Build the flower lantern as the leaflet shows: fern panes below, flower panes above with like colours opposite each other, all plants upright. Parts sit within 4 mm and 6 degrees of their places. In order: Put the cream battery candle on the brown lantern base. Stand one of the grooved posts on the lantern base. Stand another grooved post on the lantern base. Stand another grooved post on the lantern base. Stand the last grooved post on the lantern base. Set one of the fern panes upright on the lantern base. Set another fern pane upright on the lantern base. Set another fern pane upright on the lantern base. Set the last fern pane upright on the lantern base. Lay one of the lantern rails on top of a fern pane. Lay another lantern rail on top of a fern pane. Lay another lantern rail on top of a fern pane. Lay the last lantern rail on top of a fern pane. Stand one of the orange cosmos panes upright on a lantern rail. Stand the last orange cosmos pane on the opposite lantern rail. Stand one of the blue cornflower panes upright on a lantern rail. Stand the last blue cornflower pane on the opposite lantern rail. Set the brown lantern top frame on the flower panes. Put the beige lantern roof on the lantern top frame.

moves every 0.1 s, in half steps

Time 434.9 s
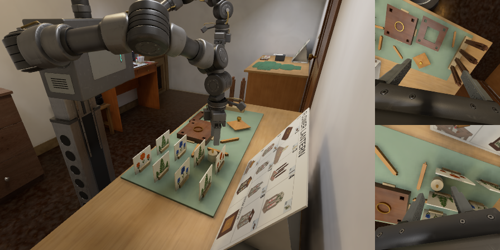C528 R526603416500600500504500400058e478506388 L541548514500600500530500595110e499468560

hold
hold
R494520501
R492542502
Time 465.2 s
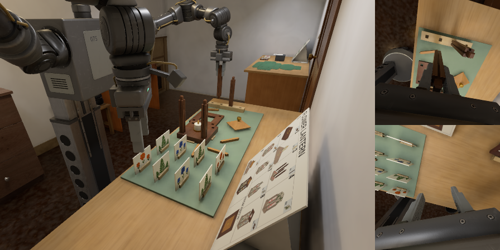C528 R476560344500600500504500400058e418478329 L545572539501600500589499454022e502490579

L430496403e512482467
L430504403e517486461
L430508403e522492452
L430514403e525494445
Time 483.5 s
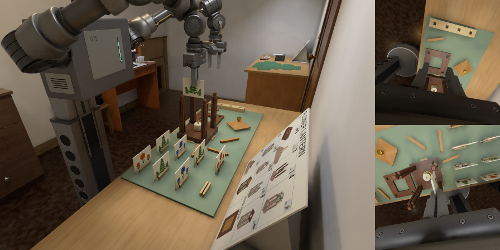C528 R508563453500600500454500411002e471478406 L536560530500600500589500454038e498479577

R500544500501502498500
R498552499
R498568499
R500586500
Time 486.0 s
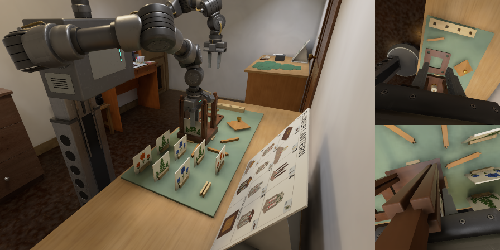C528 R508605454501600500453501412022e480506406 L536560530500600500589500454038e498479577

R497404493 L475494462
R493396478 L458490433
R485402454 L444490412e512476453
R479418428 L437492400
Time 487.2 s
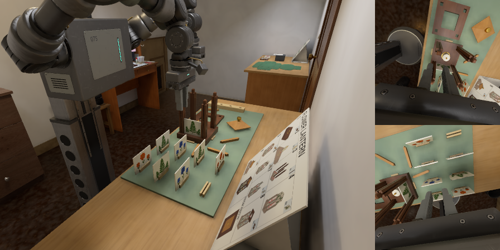C528 R496569413501600500453501412022e459478364 L505559481500600501589500454022e506470537

R467480391 L435524399
R469480392e432488425 L437530400
R468482389e430490432 L438538403
R468484389e428494435 L442546408
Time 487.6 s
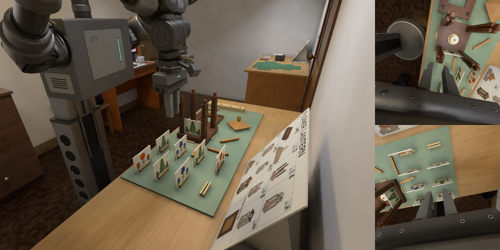C528 R490565391501600500453501412022e445476348 L492564461500600501589500454022e506472514

R467486391 L444558412
R467486391 L446570418
R468486389 L453582427
R468488389 L461594440e489566413
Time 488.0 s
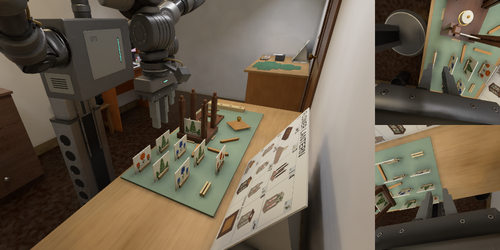C528 R483562366500600501453501412022e431477336 L480579443500600501589500453022e504482493

R469490392 L472604455
R471492403 L481600471
R478494425e460502480 L492582487
R486496452 L498554496
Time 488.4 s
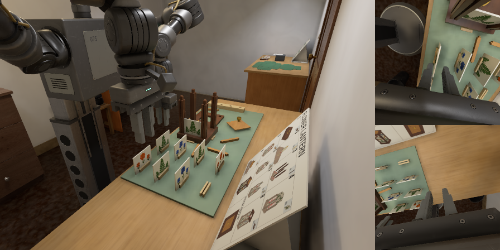C528 R477560347500600501453501412022e419479329 L476598435500600501589500454022e503496481

R495498479 L501526503
hold
hold
hold
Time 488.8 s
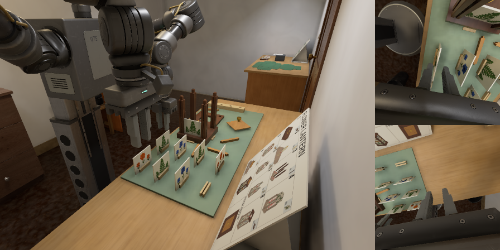C528 R476560345500600500453500412022e418479329 L476601436500600500589500454022e503499480

L500524500
L497548501
L497564501
L499562502
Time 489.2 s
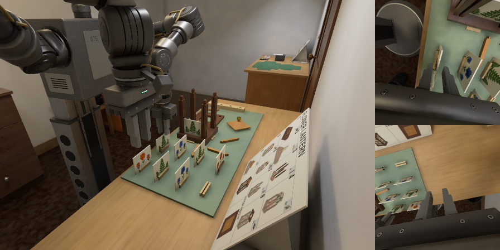C528 R476560344500600500453500412022e418479329 L476608436500600500589500454022e503505479

L499544502e502528494
L500522500
hold
hold
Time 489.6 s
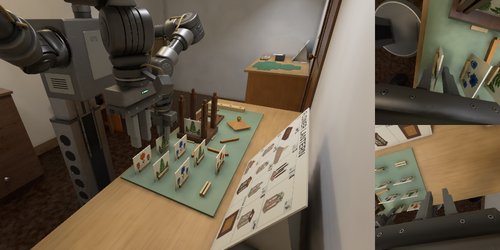C528 R476560345500600500453500412022e418479329 L476614436500600500589500453022e503509478

L499500502
L499500502500500500478
hold
hold
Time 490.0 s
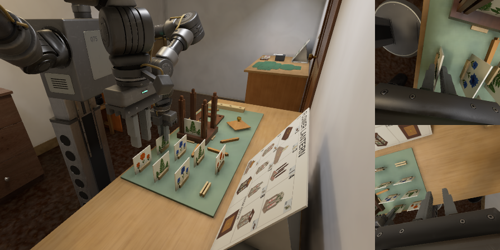C528 R476560345500600500453500412022e418479329 L476614436500600500589500453006e503509478

hold
hold
hold
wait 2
L500470500
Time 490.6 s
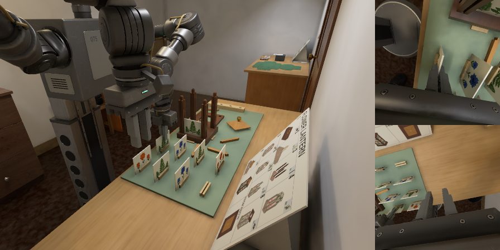C528 R476560345500600500453500412022e418479329 L476614436500600500589500453002e503509478

L500436500
L502402501
L501388503e494410527
L504380505e489406531
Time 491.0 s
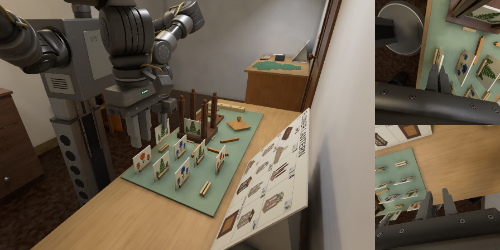C528 R476560345500600500453500412022e418479329 L476598436500600500589500454002e503497481

L504378508e488404540
L510380514e488412547
L513380521e488414554
L520384531e488420564
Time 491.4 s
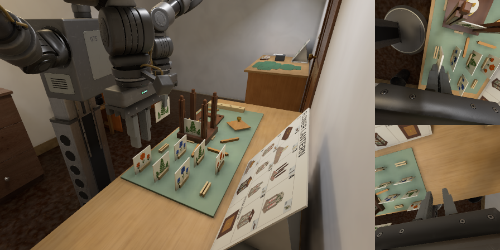C528 R476560344500600500453500412022e418479329 L477577438500600500589500453002e500479490

L527390542e489426574
L539402557e494436588
L547416570
L556444586
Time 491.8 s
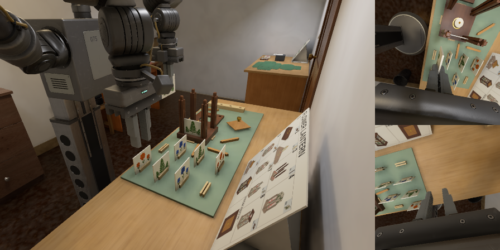C528 R476560344500600500453500412022e418479329 L484555448500600500588500453002e499466507

L563472596
L567504598
L563524596e523516595
L550532577
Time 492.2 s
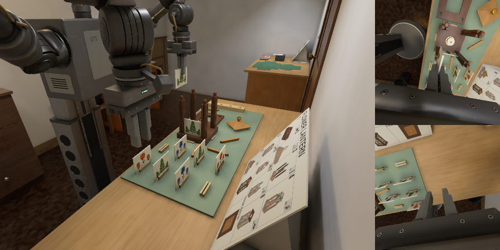C528 R476560345500600500453500412022e418479329 L495552465500600500589500453002e503466527

L535528555
L519518529
hold
hold
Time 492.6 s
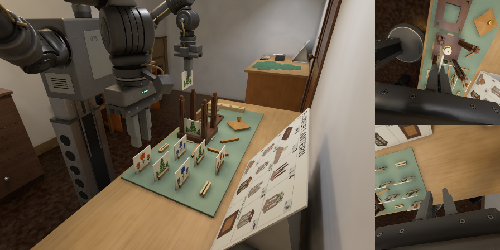C528 R476560345500600500453500412022e418479329 L501557475500600500589500453002e505469534

hold
L500500500
L500510500
L501528498
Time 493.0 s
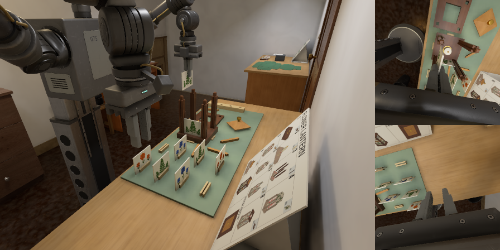C528 R476560345500600500453500412022e418479329 L501558475500600500589500453002e506469534

L501540498
L500542500
L500544500
L500546500
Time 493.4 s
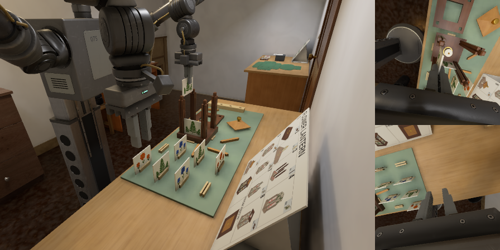C528 R476560344500600500453500412022e418479329 L502566474500600500589500454002e509475532

L499558502
L499578502e524548482
L500594500e526560479
L500600500e527568477
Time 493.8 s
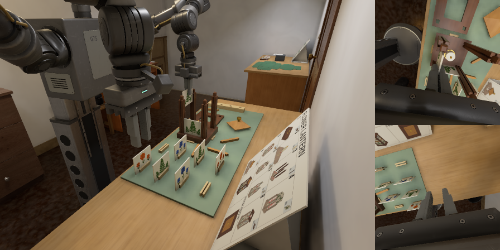C528 R476560345500600500453500412022e418479329 L502580474500600500589500453002e513484528

L500598500e526574479
L498600499e523576477
L497594501
L500582500
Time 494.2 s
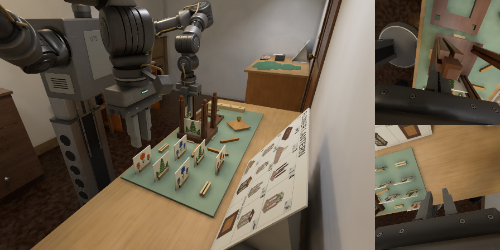C528 R476560345500600500453500412022e418479329 L502598474500600500588500453002e518499524

L500558500
L500532500
L499512502
hold
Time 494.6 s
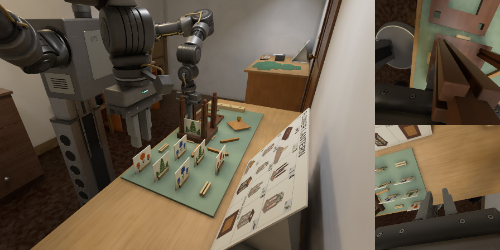C528 R476560345500600500453500412022e418479329 L502608474500600500589500454002e519506523

hold
hold
L500500500500500500520
hold
hold
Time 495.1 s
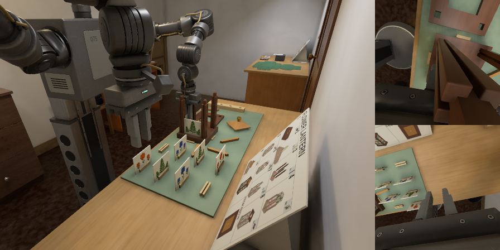C528 R476560345500600500453500412022e418479329 L502608474500600500589500453010e519506523

hold
L500496500
L500470500
L500436500
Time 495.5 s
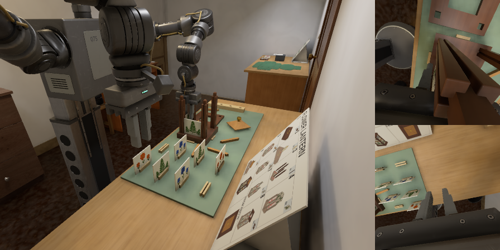C528 R476560345500600500453500412022e418479329 L502606474500600500589500453022e519505523

L500404500e483420518
L500386500e476408522
L500376500e471404526
L498378492500498500500e466412518
